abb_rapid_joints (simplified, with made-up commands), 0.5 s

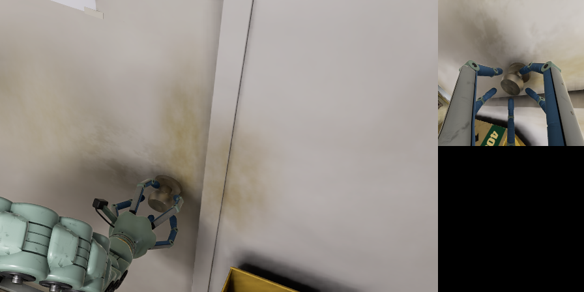R joints 47 24 28 26 114 16 -106, 432 -474 1071, 76 -40 -52, -43 -90 7, 71, tips 0 -41 192, 39 -13 191, 25 34 192, -25 34 192, -39 -13 191. Torso joints 431. Camera -385 -413 2437, 57 -12 -81, -11 -99 8
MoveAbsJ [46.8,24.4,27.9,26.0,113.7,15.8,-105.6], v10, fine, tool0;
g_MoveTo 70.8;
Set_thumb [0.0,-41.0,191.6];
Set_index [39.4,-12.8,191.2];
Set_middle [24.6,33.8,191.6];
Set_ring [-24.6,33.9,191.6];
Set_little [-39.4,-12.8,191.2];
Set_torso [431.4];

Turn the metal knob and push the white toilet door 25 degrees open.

MoveAbsJ [46.3,24.6,27.7,25.8,114.1,15.9,-104.8], v10, fine, tool0;
g_MoveTo 35.0;
Set_thumb [0.0,-23.6,188.2];
Set_index [21.5,-6.9,187.7];
Set_middle [11.7,16.0,187.5];
Set_ring [-9.4,12.4,187.8];
Set_little [-15.1,-5.1,187.7];
